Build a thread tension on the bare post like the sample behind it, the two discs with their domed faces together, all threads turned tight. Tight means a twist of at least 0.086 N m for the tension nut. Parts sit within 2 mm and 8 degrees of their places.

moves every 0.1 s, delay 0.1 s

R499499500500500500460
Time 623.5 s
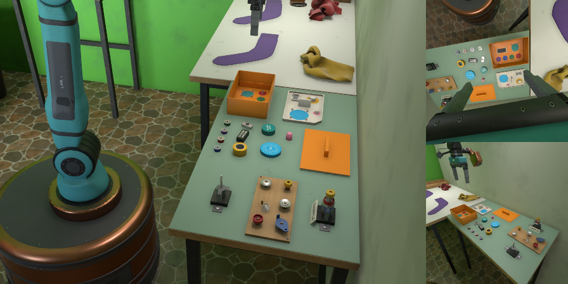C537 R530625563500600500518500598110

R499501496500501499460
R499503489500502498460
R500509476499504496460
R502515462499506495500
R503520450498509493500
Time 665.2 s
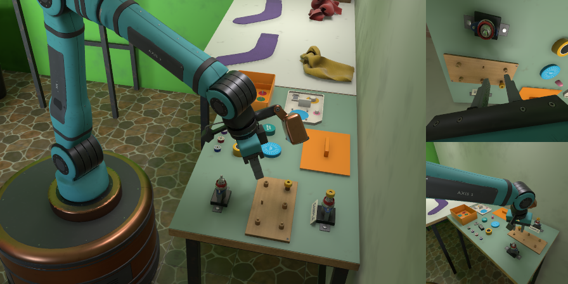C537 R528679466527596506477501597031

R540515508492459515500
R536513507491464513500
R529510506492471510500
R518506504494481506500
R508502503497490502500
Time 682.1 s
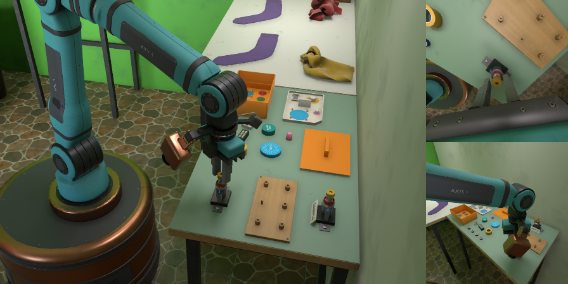C537 R504680462500600501567500426027

R500499501500432500500
R500499501500431500500
R499499501500432500500
R499498501500432500500
R499498501500432500500
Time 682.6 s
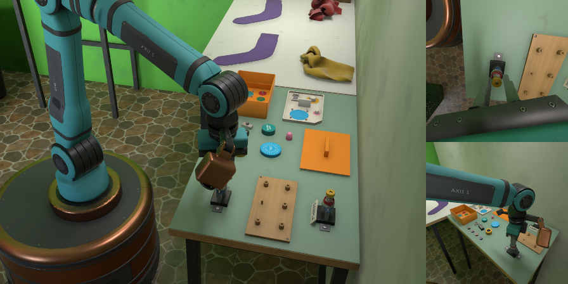C537 R504680462500600500598500520027

R499498501500431499500
R499499501500431499500
R499498501500432499500
R499498501500432500500
R500499501500432500500
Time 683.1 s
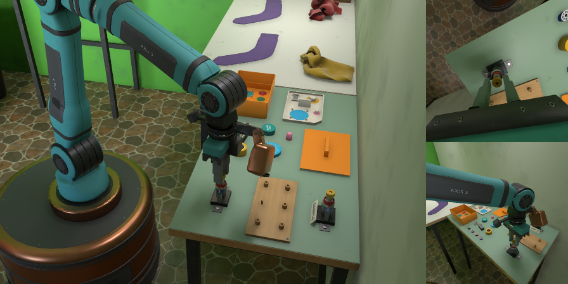C537 R504680462500600500534500594027

R499499501500432500500
R499499501500432500500
R499498501500431500500
R499498501500431500500
R500499501500431500500
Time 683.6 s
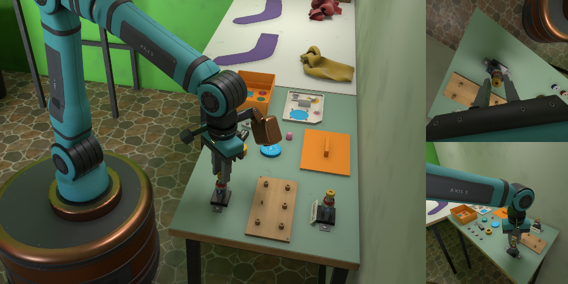C537 R504680462500600500437500578027

R499499501500432500500
R500499501500432501500
R499498501500432501500
R500498501500432501500
R499498501500444500500
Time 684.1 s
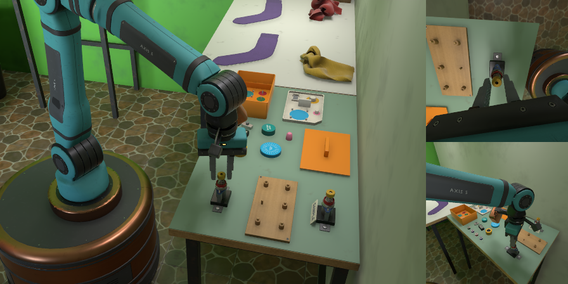C537 R504680462500600500401500486027

R499499501500466500500
R499499501500486500500
hold
R500498501500500500490
hold
